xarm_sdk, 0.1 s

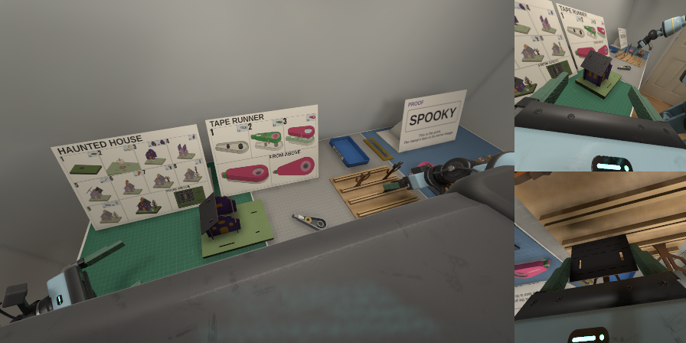R 350 -666 54, 48 0 -88, 0 100 0, 103. L 286 238 160, 45 -88 -14, -89 -46 -1, 109. Base. Camera 96 -22 624, 62 -18 -76, -28 -96 0
right.set_servo_cartesian([350.2, -665.9, 54.2, -179.9, 28.6, 179.8])
right.set_gripper_position(797)
left.set_servo_cartesian([286.3, 237.9, 160.4, -175.6, -82.1, -67.2])
left.set_gripper_position(846)
base.move(0.0, 0.0, 0.0)

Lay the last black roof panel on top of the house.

right.set_servo_cartesian([350.2, -665.9, 64.2, -179.9, 28.6, 179.8])
right.set_gripper_position(720)
left.set_servo_cartesian([286.2, 238.1, 160.6, -175.6, -82.1, -67.2])
